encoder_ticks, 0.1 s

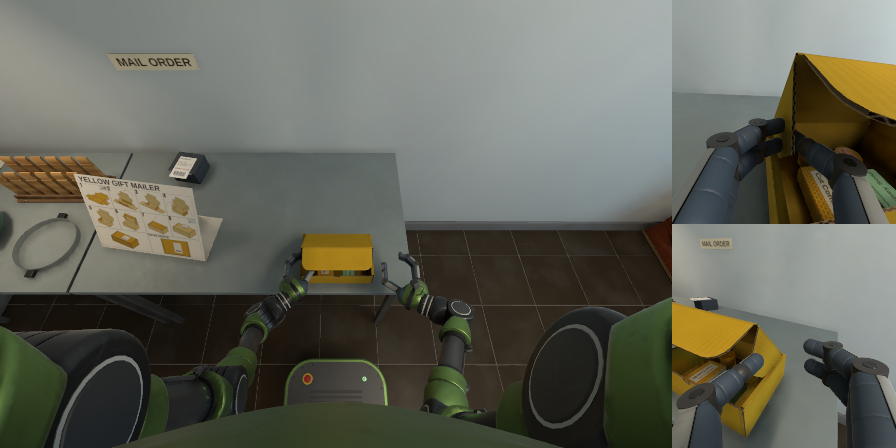R joints 30 -16 78 78 -86 -31, 450 -182 185, 92 37 -12, 39 -90 18, 42, tips 0 -30 145, 12 29 146, -12 29 147. L joints 2 -4 46 117 -64 -51, 496 113 120, 98 -20 -6, -20 -98 0, 0, tips 0 8 143, 12 -6 144, -12 -7 144. Torso joints 827. Base. Head 0 60. Camera 98 0 1036, 50 0 -87, 0 -100 0
2385,1869,2934,2940,1068,1691,42,0,-30,145,12,29,146,-12,29,147,2067,2000,2573,3384,1315,1462,0,0,8,143,12,-6,144,-12,-7,144,827,0,0,2048,2047,2731

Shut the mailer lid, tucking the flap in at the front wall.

2357,1866,3077,2783,1001,1796,49,0,-35,145,12,34,146,-12,34,147,2068,2003,2568,3384,1310,1458,0,0,-10,133,12,11,135,-12,1,141,827,0,0,2048,2047,2731
